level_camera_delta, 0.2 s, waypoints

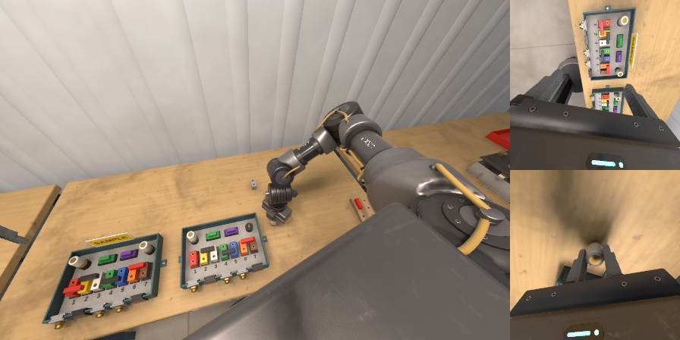R 83 720 347, 0 100 0, 75 0 -67, 29. L -506 384 79, 0 100 0, 7 0 100, 110. Base. Head -28 49. Camera 756, 0 75 66, 100 0 0

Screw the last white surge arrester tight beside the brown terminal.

R499475500500500500471 L500500500 B500500500
